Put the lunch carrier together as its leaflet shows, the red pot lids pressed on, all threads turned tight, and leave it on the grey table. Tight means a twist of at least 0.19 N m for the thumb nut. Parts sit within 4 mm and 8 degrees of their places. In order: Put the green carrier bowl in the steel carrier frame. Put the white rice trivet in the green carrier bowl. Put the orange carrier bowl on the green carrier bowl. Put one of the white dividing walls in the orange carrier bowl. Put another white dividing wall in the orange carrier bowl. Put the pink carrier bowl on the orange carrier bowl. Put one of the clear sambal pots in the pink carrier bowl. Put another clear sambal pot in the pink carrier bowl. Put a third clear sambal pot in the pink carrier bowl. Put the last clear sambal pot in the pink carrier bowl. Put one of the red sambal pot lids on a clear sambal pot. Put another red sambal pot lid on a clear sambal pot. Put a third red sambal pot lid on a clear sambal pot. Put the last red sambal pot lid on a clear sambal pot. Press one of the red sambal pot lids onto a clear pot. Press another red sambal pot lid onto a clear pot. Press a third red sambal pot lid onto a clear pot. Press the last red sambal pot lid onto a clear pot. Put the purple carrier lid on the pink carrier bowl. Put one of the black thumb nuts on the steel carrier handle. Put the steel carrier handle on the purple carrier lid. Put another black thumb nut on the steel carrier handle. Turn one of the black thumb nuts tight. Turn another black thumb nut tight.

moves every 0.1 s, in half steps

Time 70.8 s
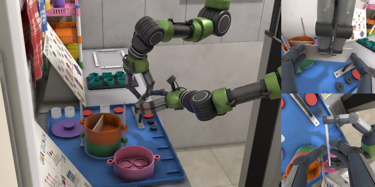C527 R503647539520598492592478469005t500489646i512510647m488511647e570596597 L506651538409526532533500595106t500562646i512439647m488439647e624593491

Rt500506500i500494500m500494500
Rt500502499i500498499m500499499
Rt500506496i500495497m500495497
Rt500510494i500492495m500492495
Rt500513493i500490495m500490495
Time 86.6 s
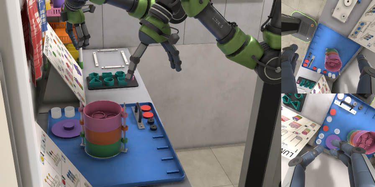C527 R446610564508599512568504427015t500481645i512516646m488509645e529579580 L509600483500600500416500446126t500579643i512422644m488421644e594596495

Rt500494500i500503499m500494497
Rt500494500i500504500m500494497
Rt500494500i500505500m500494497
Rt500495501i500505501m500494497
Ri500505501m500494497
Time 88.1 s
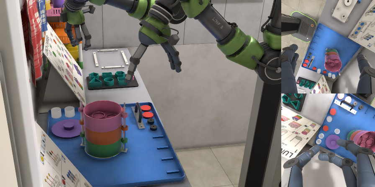C527 R445611564508599512568504427019t500471645i512529647m488484629e529579580 L509601483500600500416500446126t500579643i512422644m488421644e594596495

R503540500m500496496e497542500 L501538501e494544500
R501550501m500497496e497550500 L501550501e497552500
R501562501m500498497e500556500 L501562501e503556500
R501566501m500498497e500558500 L501568501e506558500
R503564500e500558500 L504564501e503558500
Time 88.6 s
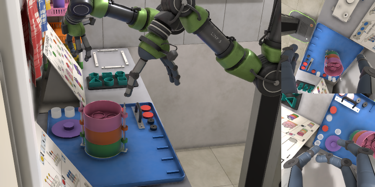C527 R445621564508599512568504427017t500471645i512529647m488480624e529589580 L509611483500600500416500446126t500579643i512422644m488421644e594606495

R503560500m500499498e499558499 L504560501e500558500
R503556500m500499498e499556499 L504556501e497558500
R501556501e497556500 L501558501e497558500
R501558501m500500498e497556500 L501558501e497558500
R501556501m500500498e497556500 L501556501e497558500
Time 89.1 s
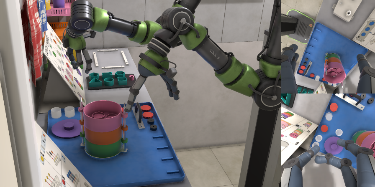C527 R445633564508599512568504427016t500471645i512529647m488479621e529600580 L509623483500600500416500446126t500579643i512422644m488421644e595617495

R503556503m500500498e499556499 L503556500e497558500
R504554501m500499498e499556499 L503554500e497558500
R504554501m500499498e499556499 L503556500e497558500
R503556500m500499498e499556499 L501556501e497558500
R501556501m500500498e497556500 L501556501e497558500
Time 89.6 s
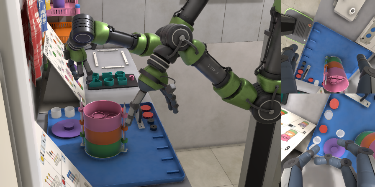C527 R446645564508599512568504427016t500471645i512529647m488478618e529612580 L509635483500600500416500446126t500579643i512422644m488421644e595629495

R501556501m500500498e497556500 L501556501e497558500
R501554501m500500498e497556500 L501554501e497558500
R501554501m500500498e497556500 L501554501e497558500
R503556500m500500498e499556499 L501556501e497558500
R503556500m500500498e499556499 L503556500e497558500
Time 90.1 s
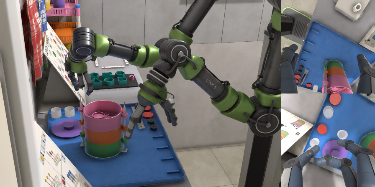C527 R445656564508599512568504427016t500471645i512529647m488478614e529623580 L509647483500600500416500446126t500579643i512422644m488421644e594640495

R503556500m500500498e499556499 L503556500e497558500
R501552501m500500498e496556499 L503552500e494558500
R501544501m500500498e496554499 L501544501e489558500
R501530501m500500498e496540499 L501530501e489544500
R501516501m500500498 L501518501e492526500
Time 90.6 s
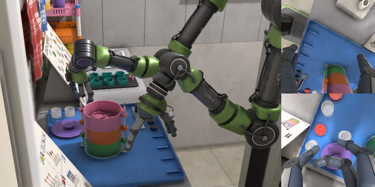C527 R445666564508599512568503427016t500471645i512529647m488478611e529634580 L509656483500600500416500446126t500579643i512422644m488421644e594651495

Rm500500498
Rm500500498
Rm500500498
Rm500500498
Rm500500498
Rm500500498
R499500501m500500498
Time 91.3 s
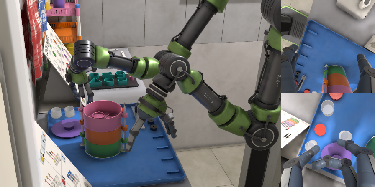C527 R445666564508599512568504427015t500471645i512529647m488477607e528635580 L509656483500600500416500446126t500579643i512422644m488421644e593652495

R477504504501494499500m500500498
R448508509501486499500m500500498
R414516515504476498500m500500498
R390524520506468497500m500500498
R383536522507466498500m500500498
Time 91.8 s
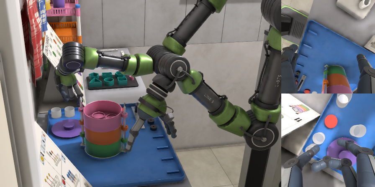C527 R432669566508599515577504436016t500471645i512529647m488478604e522630579 L509656483500600500416500446126t500579643i512422644m488421644e593652495

R389548519507466498500m500500498
R410554517506472500500m500500498
R437554512503478500500m500500498
R463546507m500500498
R483536503m500500498
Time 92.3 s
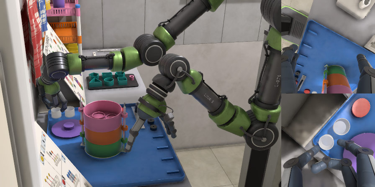C527 R417679569507598519586504449016t500471645i512529647m488478601e510619579 L509656483500600500416500446126t500579643i512422644m488421644e593652495

R494522503m500500498
Rm500500498
Rm500500498
Rm500500498
hold
R503498500
Rt500503500i500496500
Ri500497501
Rt500503500i500497501
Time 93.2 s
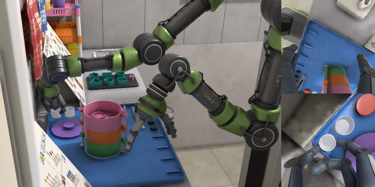C527 R416681569506598519586505450012t500473645i512527647m488478598e509618579 L509656483500600500416500446126t500579643i512422644m488421644e593652495

Ri500497501
Ri500496500
Ri500495500
Ri500495499
Ri500495499
Ri500495499
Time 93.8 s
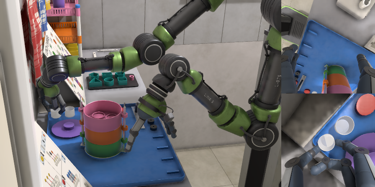C527 R416681569506598519586505450010t500474646i512523647m488478598e509618579 L509656483500600500416500446126t500579643i512422644m488421644e593652495

Rt500501500
Rt500502500
Rt500503499
Rt500504499
hold
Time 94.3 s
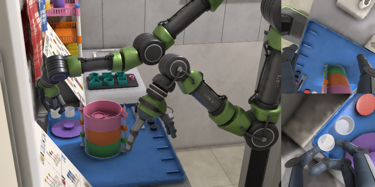C527 R416681569506598519586505450009t500474645i512522647m488478598e509618579 L509656483500600500416500446126t500579643i512422644m488421644e593652495

hold
R503482500
R504462498500498503500
R510430495496496510500
R518406490495492517500
